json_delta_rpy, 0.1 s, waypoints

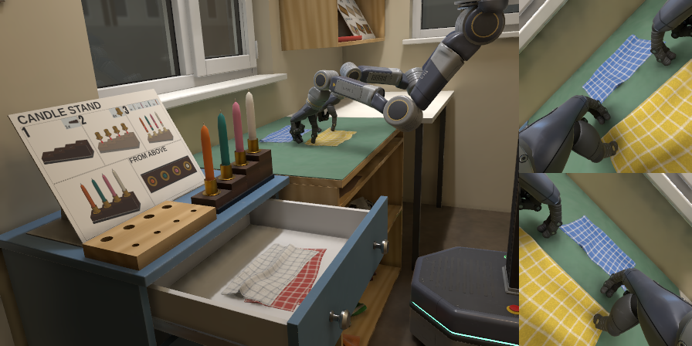R 606 -83 776, -6 -1 -100, 99 9 -6, 39, tips 15 20 124, 23 73 125, 6 74 125, -10 40 66, -21 39 60. L 622 115 776, -6 2 -100, -97 22 6, 40, tips 15 -19 125, 24 -74 125, 7 -74 125, -10 -40 66, -21 -39 59. Base. Camera 109 1563 1121, 42 -86 -29, -90 -42 -8

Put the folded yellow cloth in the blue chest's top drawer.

{"right": {"position": {"x": -1.8, "y": -0.8, "z": -2.0}, "rotation": {"roll": 0.3, "pitch": 0.4, "yaw": -0.2}, "grip": 0.36, "thumb": {"thumb_x": 0.0, "thumb_y": 4.0, "thumb_z": 0.0}, "index": {"index_x": 0.0, "index_y": -3.0, "index_z": 0.0}, "middle": {"middle_x": 0.0, "middle_y": -3.1, "middle_z": 0.0}, "ring": {"ring_x": 0.0, "ring_y": 0.0, "ring_z": 0.1}, "little": {"little_x": -0.2, "little_y": -0.4, "little_z": -0.5}}, "left": {"position": {"x": -0.9, "y": 1.8, "z": -1.9}, "rotation": {"roll": 0.1, "pitch": 0.5, "yaw": 0.0}, "grip": 0.35, "thumb": {"thumb_x": 0.0, "thumb_y": -6.0, "thumb_z": -1.0}, "index": {"index_x": -0.1, "index_y": 3.0, "index_z": 0.1}, "middle": {"middle_x": 0.0, "middle_y": 4.0, "middle_z": 0.1}, "ring": {"ring_x": 0.1, "ring_y": -1.0, "ring_z": -0.2}, "little": {"little_x": -0.2, "little_y": 0.0, "little_z": -0.4}}, "base": {"forward": 0.0, "left": -0.6, "turn_left": 0.0}}
